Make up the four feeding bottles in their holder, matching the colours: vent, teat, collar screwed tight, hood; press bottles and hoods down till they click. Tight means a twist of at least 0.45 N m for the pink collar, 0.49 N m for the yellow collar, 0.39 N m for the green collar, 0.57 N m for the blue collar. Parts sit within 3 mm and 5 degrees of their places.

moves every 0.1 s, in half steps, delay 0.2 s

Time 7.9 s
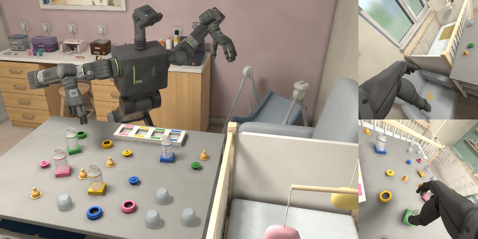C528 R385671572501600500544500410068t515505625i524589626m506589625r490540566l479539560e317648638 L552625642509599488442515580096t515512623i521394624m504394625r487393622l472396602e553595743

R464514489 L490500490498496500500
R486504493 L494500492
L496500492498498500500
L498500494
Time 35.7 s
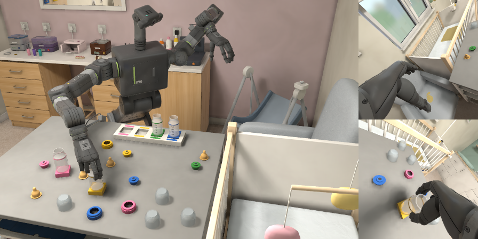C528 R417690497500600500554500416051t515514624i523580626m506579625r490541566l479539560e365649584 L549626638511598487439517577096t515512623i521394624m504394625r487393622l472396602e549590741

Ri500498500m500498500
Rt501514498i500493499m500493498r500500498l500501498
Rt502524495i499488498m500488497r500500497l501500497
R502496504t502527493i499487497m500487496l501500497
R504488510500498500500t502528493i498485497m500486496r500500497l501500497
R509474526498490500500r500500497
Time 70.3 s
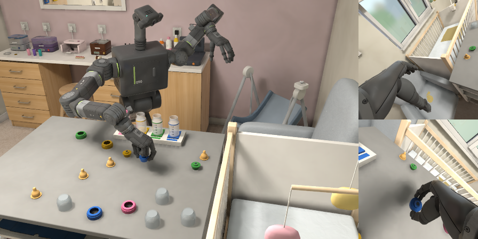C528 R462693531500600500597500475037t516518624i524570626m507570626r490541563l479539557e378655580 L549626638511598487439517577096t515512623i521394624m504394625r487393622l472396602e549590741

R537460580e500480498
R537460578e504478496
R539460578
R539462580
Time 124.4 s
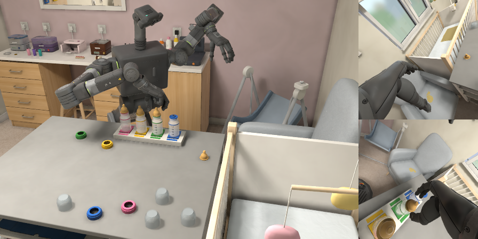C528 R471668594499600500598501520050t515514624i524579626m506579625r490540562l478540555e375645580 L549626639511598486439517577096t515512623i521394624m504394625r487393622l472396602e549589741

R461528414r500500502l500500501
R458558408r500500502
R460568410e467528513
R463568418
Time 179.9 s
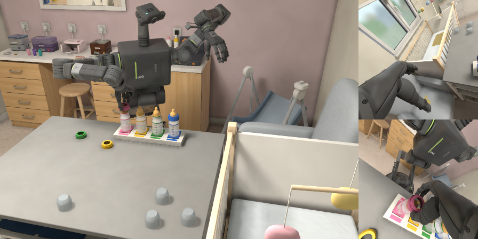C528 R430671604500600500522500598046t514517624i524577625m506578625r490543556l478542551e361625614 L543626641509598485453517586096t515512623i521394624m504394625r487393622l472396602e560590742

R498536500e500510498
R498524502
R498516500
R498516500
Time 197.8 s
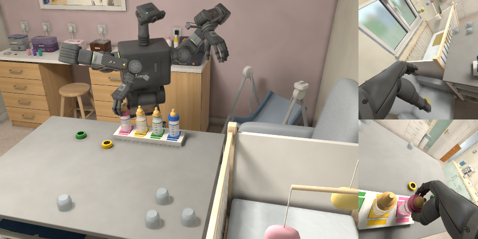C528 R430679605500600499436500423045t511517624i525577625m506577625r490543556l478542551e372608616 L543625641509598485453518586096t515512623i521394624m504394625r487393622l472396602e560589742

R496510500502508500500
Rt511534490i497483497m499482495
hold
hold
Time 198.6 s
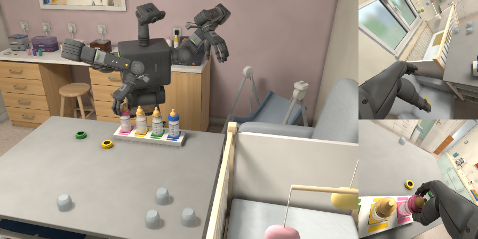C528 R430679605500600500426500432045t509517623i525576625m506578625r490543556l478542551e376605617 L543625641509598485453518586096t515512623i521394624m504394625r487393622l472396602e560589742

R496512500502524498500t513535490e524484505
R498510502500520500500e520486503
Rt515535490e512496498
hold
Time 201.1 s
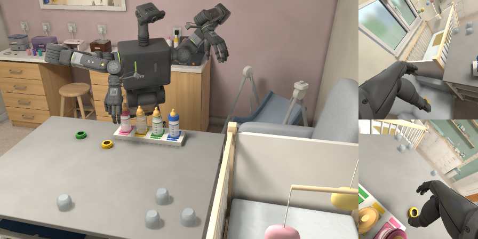C528 R427676581500600501504501400073t514503624i524590625m506592625r490540566l478540558e352611625 L543625641509598485453518586096t515512623i521394624m504394625r487393622l472396602e560589742

R440584492498446498500e426578547
R444572498498454498500e442566544
R458550500498468500500e461544534
R474526501500480500500e481524521
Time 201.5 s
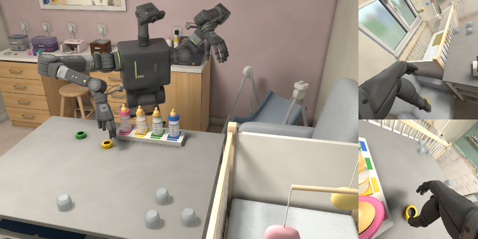C528 R415693578500600500543500410073t514503624i524590625m506592625r490540566l479539560e336627632 L543626641509598485453517586096t515512623i521394624m504394625r487393622l472396602e560589742

R490510504
hold
hold
R500500500
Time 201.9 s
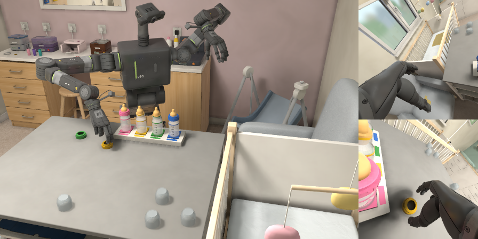C528 R410698578500600500554500416073t514503624i524590625m506592625r490540566l479539560e331633637 L542625641509598485453518586096t515512623i521394624m504394625r487393622l472396602e560589742

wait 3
R500508502t501508500i499494500m500495500
R500520502
R500534502i500494500m500495500
R500538500498500500500t500506500i500495500m500495500
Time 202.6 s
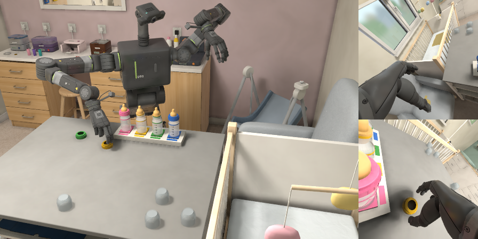C528 R410700578500600501554500416067t515506624i524587625m506589625r490540566l479539560e331633637 L543625641509598485453518586096t515512623i521394624m504394625r487393622l472396602e560589742

R500534500i500495500m500495500
R502524500t500505500i500495500m500495500
R502512500t500504500i500495500m500495500
Rt500499500i500499500m500495500
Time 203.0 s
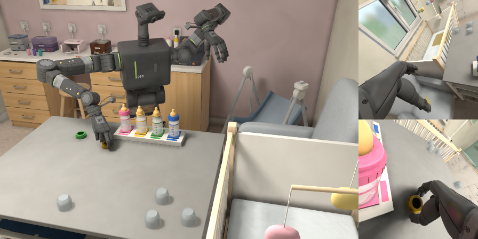C528 R410707578500600500554500416053t515513624i524580625m506583625r490540566l479539560e331635636 L543625641509598485453518586096t515512623i521394624m504394625r487393622l472396602e560589742

Ri500501500m500495500
Ri500501500m500495500
R500500500t500505500i500498500m500499500
Rt500515499i499493499m500497499r500500498l500500498
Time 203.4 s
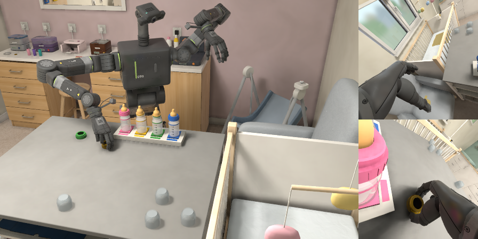C528 R410708578500600500554500416051t515512624i524580625m506577625r490540566l479539560e332636636 L543625641509598485453518586096t515512623i521394624m504394625r487393622l472396602e560589742

R500496500500498500500t501524497i499489499m500493498r500500497e498506502
R502488502500494500500t501523496i499489498m500490497l501500497e494508506
R510468506500486500500t502523495i499487498m500488497r500500497
R518448511500474500500r500500497l501501497
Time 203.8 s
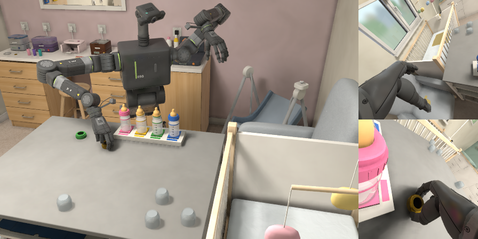C528 R410708578500600500555500416047t515516624i524578625m506578625r490540564l479539558e332636636 L543626641509598485453517586096t515512623i521394624m504394625r487393622l472396602e560589742

R529430517500456500500
R537420522500442500500m499488497r500500497l500500498
R543414524500434500500l500500498
R543414524500432500500r500501497l500500498
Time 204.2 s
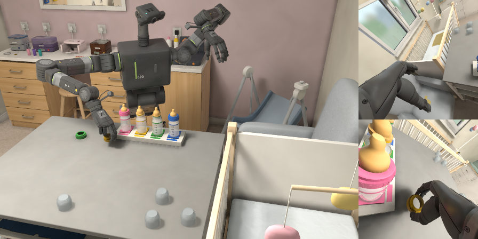C528 R415697580500600500572500431046t515516624i524578625m507577625r490540561l479540555e331635637 L542625641509598485453518586096t515512623i521394624m504394625r487393622l472396602e560590742

R545414524500430500500
R545414526500428500500l500501499e535468469
R547418526502428500500r499501498l500501499
R547424526502428500500
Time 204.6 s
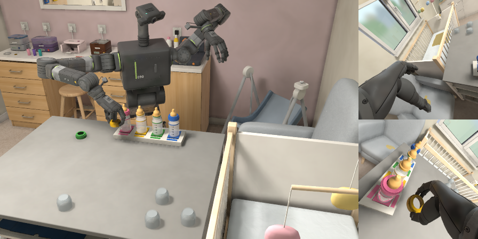C528 R423680585500600499596500472046t515516624i524578625m506577625r490541558l479540552e334631633 L543625641509598485453518586096t515512623i521394624m504394625r487393622l472396602e560590742

R549434528502422500500
R551442530500418500500r500502499l500501499
R555454532500416500500e584482445
R555466532500416500500e592482450
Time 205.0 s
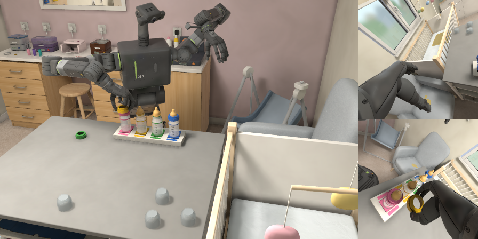C528 R433665590500600500597500525046t515516624i524578625m506577625r490542556l478541551e345625625 L543626641509598485453517586096t515512623i521394624m504394625r487393622l472396602e560589742

R553488530500416500500e596490454
R551510528500420500500e592502460
R541536524500434500500e577516467
R531550519500448500500e557524476
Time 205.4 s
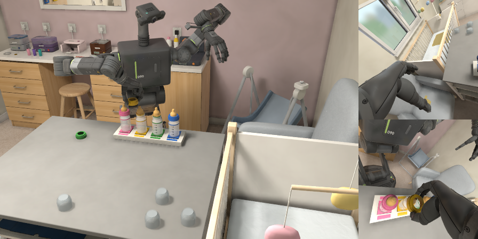C528 R444660597500600500566500575046t515516624i524578625m506577625r490543556l478542551e363622614 L543625641509598485453518586096t515512623i521394624m504394625r487393622l472396602e560589742

R518542513500468498500e535520485
R508528506500486500500e516514493
R500512504500496500500e504504498
hold
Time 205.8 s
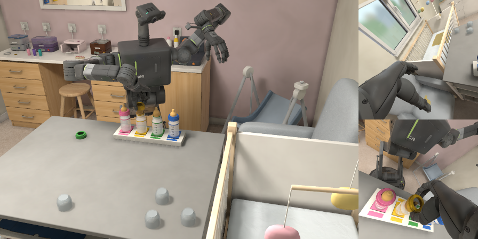C528 R450669600500600500539500592046t515516624i524578625m506577625r490543556l478542551e375626609 L543626641509598485453517586096t515512623i521394624m504394625r487393622l472396602e560589742

hold
hold
hold
R498504500t502527494i499485498m500486497
R500512500t502528493m500486496
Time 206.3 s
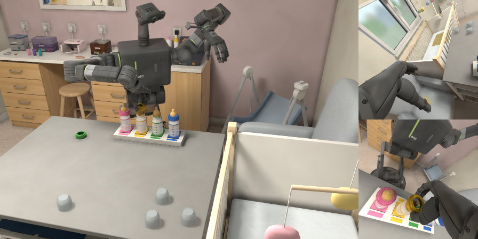C528 R450670600500600500538500592046t515516624i524578625m506577625r490543556l478542551e376626609 L543626641509598485453517586096t515512623i521394624m504394625r487393622l472396602e560589742

R500522500t502529493
R500528502i498485497
R498534502
R496534500
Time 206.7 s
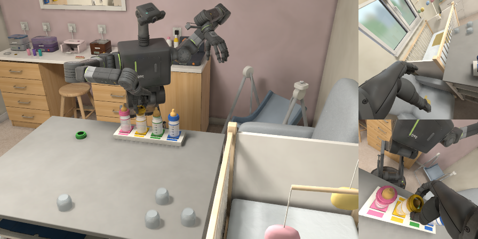C528 R451673600500600500539500592046t515516624i524578625m506577625r490543556l478542551e376627609 L543626641509598485453517586096t515512623i521394624m504394625r487393622l472396602e560589742

R496524500
R496518500
R496518498
hold
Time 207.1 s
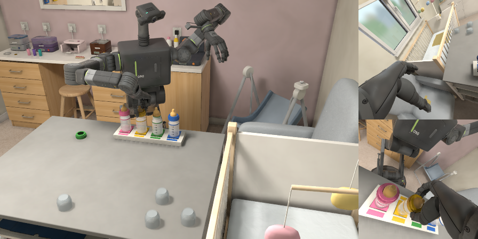C528 R451677600501600500539500592046t515516624i523577625m506576625r490543556l478542551e376630608 L543625641509598485453518586096t515512623i521394624m504394625r487393622l472396602e560589742

hold
R496522498500522502500t503531492i499484497m500486496e480502505
R494528498500548502500t503533491m500485496e455504512
R494528498500578502500e429502523
R492528498500598502500e417496533
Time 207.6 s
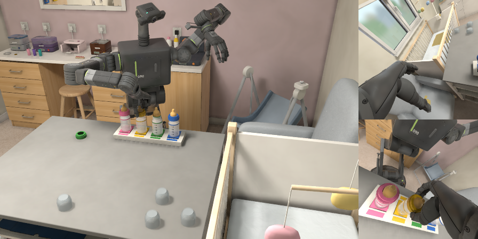C528 R451677600501600500543500590046t514516624i524577625m506576624r490543556l478542551e375630609 L543626641509598485453517586096t515512623i521394624m504394625r487393622l472396602e560589742

R492528498502610500500e414486541
R492528498502612500500e424476543
R494528498502600500500e447466536
R494528500502588500500e469456533
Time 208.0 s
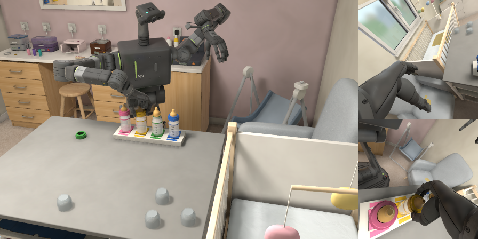C528 R450678600500600499588500547045t512516624i524577625m507577624r490543556l478542551e360627615 L543625642509598485453518586096t515512623i521394624m504394625r487393622l472396602e560589742

R494528500502580502500e483448527
R494528500504576502500e499450520
R494528500504574502500e508464510
R492530502504574502500e508496496
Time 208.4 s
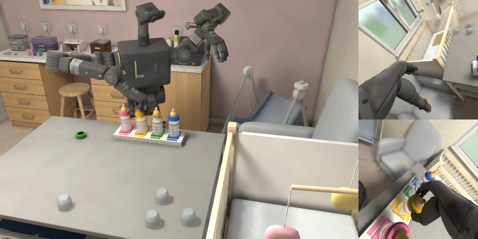C528 R450678600501600498599499485045t512517623i524577625m507577624r490543556l478542551e352618622 L543626642509598485453518586096t515512623i521394624m504394625r487393622l472396602e560589742

R492530502504578502500e511526480
R492528502502586502500e527538467
R492528502502596502500e556516462
R492528502504606502500e584490461
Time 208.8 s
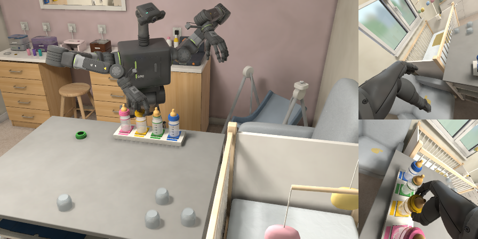C528 R450678600501600499579499439045t512517623i524577625m507577624r490543556l478542551e353614623 L543625642509598485453518586096t515512623i521394624m504394625r487393622l472396602e560589742

R494528502504612502500e608476462
R494526502504614502500e621474469
R494526502502616502500e625472477
R494526502504618502500e621484483
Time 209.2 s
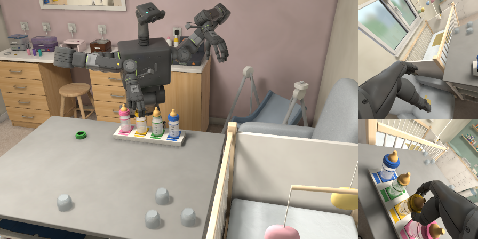C528 R450678600501600499520499402045t513517623i524577625m507577624r490543556l478542551e367612616 L543625642509598485453518586096t515512623i521394624m504394625r487393622l472396602e560589742

R494524502504616502500e610490490
R494524502504616502500e604484502
R496524502504614502500e594476512
R496524502504614502500e576496505
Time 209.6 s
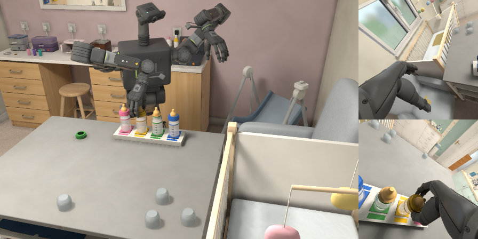C528 R450678600502600499444500417045t513517623i524577625m507577624r490543556l478542551e389607614 L543625642509598485453518586096t515512623i521394624m504394625r487393622l472396602e560589742

R496524502504606502500e556512498
R496524504504584502500e557482518
R496522502502556500500e557456536
R496522502502530500500e541472526
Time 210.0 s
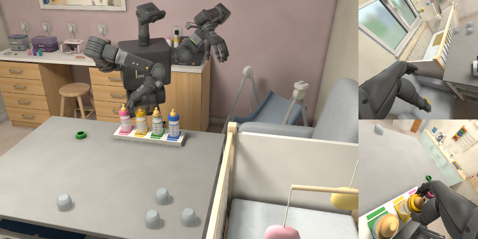C528 R450678600501600499402500480046t513516623i524577625m507577624r490543556l478542551e403603616 L543626642509598485453518586096t515512623i521394624m504394625r487393622l472396602e560589742

R496522502502510500500
hold
hold
R498516500t503527495i498487499m499488498
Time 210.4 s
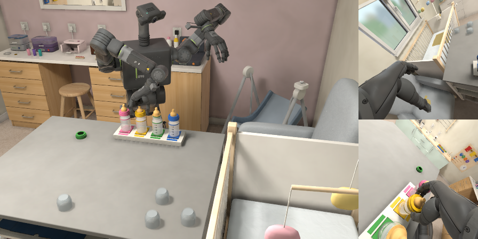C528 R450678600500600499400500506046t514516623i524577624m507576624r490543556l478542551e410596621 L543626642509598485453518586096t515512623i521394624m504394625r487393622l472396602e560589742

R498512500502496500500t501511499i499495500m500495500
R498510500502478500500t500499500i500501500m501500500
R500508500502454500500t500499500m500501500
R500506500500424500500t500499500i500502500m500502500
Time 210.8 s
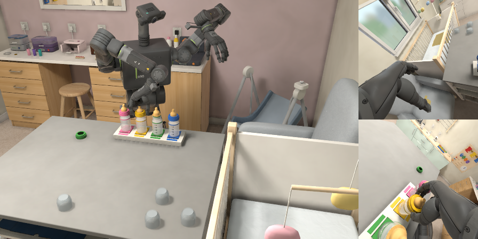C528 R450678600500600499400500503047t514515624i524577625m506577624r490543556l478542551e410596621 L543625641509598485453518586096t515512623i521394624m504394625r487393622l472396602e560589742

R500498500500400500500t500499500i500502500m500502500e458492498
R498494502500390500500t500495500i500505500m500505500r500499501l500500501
R498494502500388500500i500505500m500506500r500498504l500499504
R498494502498388500500t501497501m500504501r500499503l500499503
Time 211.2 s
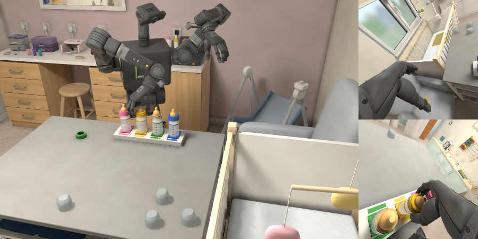C528 R451679600500600501414500449052t514513624i524580625m507579624r490543556l478542551e405595621 L543625641509598485453517586096t515512623i521394624m504394625r487393622l472396602e560589742

R498494500500388500500i500501500r500498506l501498505
R498494500500388500500r500499504l500500503e392510506
R498494500500388498500r500500504l500500503
R498494502500386498500r500500502l500500502e379534513
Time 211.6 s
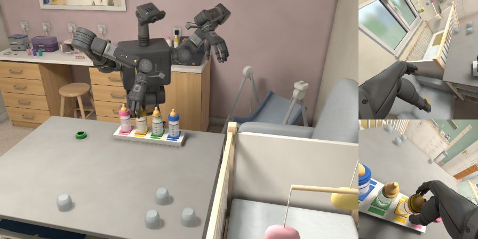C528 R450678600499600501476501403061t515509625i524584625m507584625r490541561l478540556e389594621 L543625641509598485453517586096t515512623i521394624m504394625r487393622l472396602e560589742

R496496500500390500500r500500502
R496494498500400500500r500500502l501500501
R496496498500414498500r500500502l501500501e431538513
R498496498500418498500
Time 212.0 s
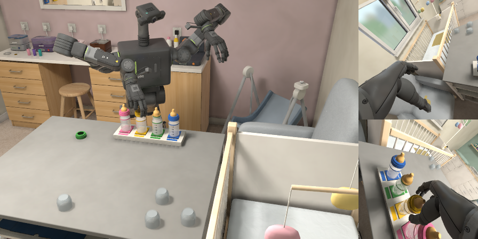C528 R450677600499600500551501414060t515509625i524584625m507584625r490541564l478540558e365600623 L543625641509598485453517586096t515512623i521394624m504394625r487393622l472396602e560589742

R500498498500422498500l500499501e460552496
R500498498500424500500e469578481
R498500498500424500500e481596471
R498500498500418500500e495604468
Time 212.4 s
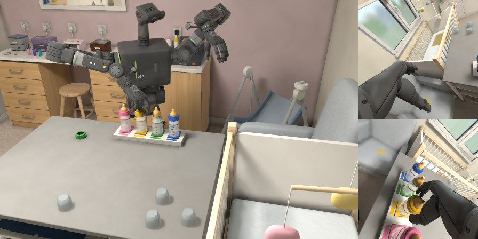C528 R451676600500600500589500455060t515509625i524584625m507584625r490541566l478539559e354609625 L543626641509598485453518586096t515512623i521394624m504394625r487393622l472396602e560589742

R498502500500412500500e513594465
R498500500500402500500
R500498502498392500500
R502500502498388498500
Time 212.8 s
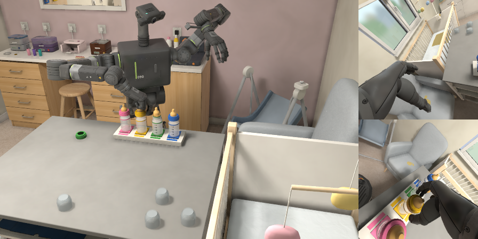C528 R450676600499600500599501512060t515509625i524584625m507584625r490541566l478539559e352628618 L543626641509598485453518586096t515512623i521394624m504394625r487393622l472396602e560590742

R502500502500388498500e586516461
R500498502500402500500
R500498502500422502500
R498498502500454502500
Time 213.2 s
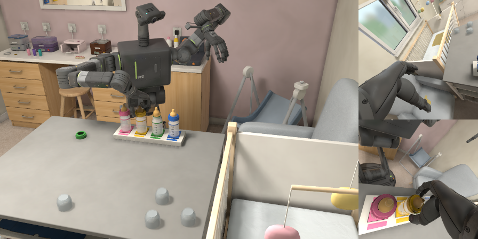C528 R450676600501600500563499578060t515509625i524584625m507584625r490541566l478539559e366635611 L543625641509598485453518586096t515512623i521394624m504394625r487393622l472396602e560589742

R498498502500480500500
hold
hold
hold
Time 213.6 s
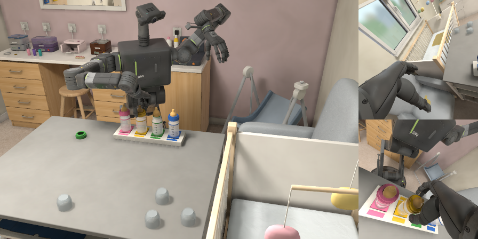C528 R450676600500600501539499592060t515509625i524584625m507584625r490541566l478539559e376636608 L543626641509598485453517586096t515512623i521394624m504394625r487393622l472396602e560589742

R500500500498500500500t500503499i500495500m500496500
R500502500t500504499i500494500m500495500
R500502502t500504500i500494501m500495500
R498502502t500505500i500495500m500495500
R498502502i500495500m500495500
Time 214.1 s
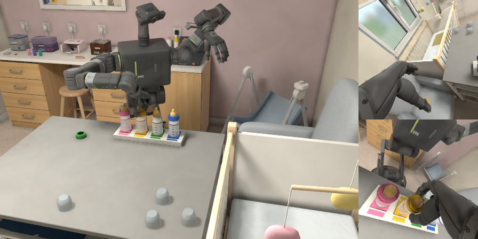C528 R451677600500600500539500592054t515511624i524580625m507581625r490541566l478539559e376636608 L543626641509598485453517586096t515512623i521394624m504394625r487393622l472396602e560589742

R498502502t500499500i499500500m500495500
R498504502t501511499i499495500m500496499r500500499l501500499
R498506500t502525496i499489498m499491497r500500497l501500497
R498508500t503535492i499484497m499486496
R496512500500504502500i498483497r500500497l501500497
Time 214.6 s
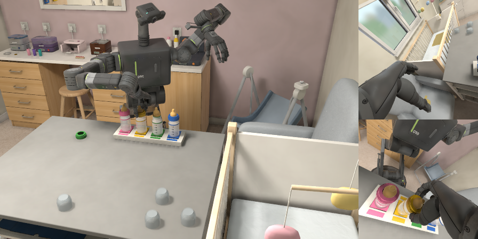C528 R451677600500600500539500592049t515513624i524577625m507576625r490541566l478539559e376636608 L543626641509598485453517586096t515512623i521394624m504394625r487393622l472396602e560589742

R494520500500522502500t503533491i498482496m500484495r500500497l501501498
R492528498500546500500l501501498e455504512
R492528498500578500500m500484496r500500497l500500498e429502523
R492528498500600502500e415498533
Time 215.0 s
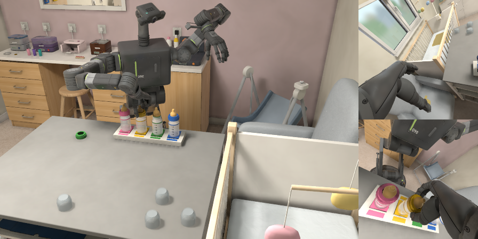C528 R451678600500600499544501590046t514516624i524577625m506576625r490540562l479539556e374636608 L543626641509598485453518586096t515512623i521394624m504394625r487393622l472396602e560589742

R492528498502612502500r500501497l500500498e412494538
R492528498502612500500e422486541
R494526500502604500500e440472538
R494528502502592502500i498484497r499501498l500501499e459466530
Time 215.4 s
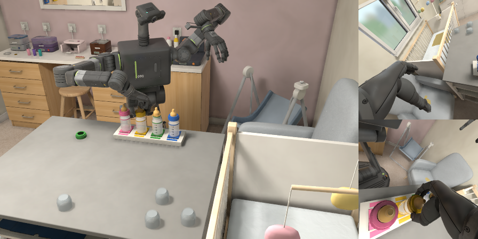C528 R450678600500600499588501547046t513515624i524575625m506575624r490541559l479540553e359634614 L543626642509598485453518586096t515512623i521394624m504394625r487393622l472396602e560589742

R494528504502586502500e477470521
R494528502502584502500e489470514
R496528502504582502500r500501499l500501499e506468504
R496528502504584502500e520468495
